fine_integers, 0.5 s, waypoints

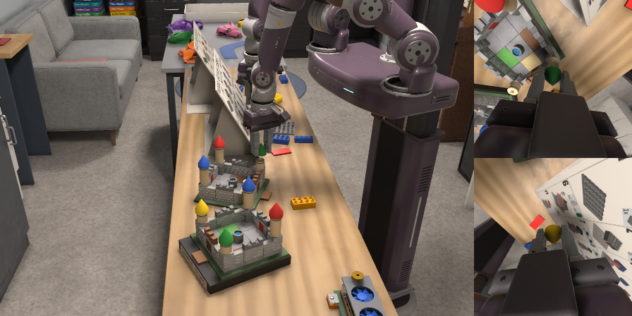R 332 -151 201, -1 0 -100, 76 -65 -1, 31. L 389 11 121, 0 0 -100, -100 -7 0, 31. Base. Camera 940 1109 770, -35 -80 -48, -92 40 0
33228,-15064,20061,-28537,-13038,76,3059,38865,1099,12066,-22938,21460,-76,3071,0,0,0

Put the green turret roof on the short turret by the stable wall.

33243,-15046,20061,-28566,-13155,-33,0,38878,976,10405,-22937,21454,-117,30,-9,3,7
